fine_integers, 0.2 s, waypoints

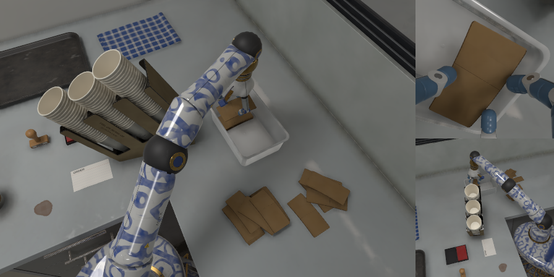R 670 -73 118, 9 10 -99, 67 73 13, 55, tips 0 -42 147, 25 20 145, -25 20 145. Base. Camera 114 -208 831, 48 20 -86, 35 -94 -3
66994,-7275,11776,11155,28740,1902,5469,0,-4154,14677,2472,2024,14502,-2541,2033,14528,0,0,0

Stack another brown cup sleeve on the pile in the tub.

68485,-7269,7959,11066,28499,2734,3973,0,-2848,14396,1971,1147,14261,-2056,1189,14303,6,-3,2
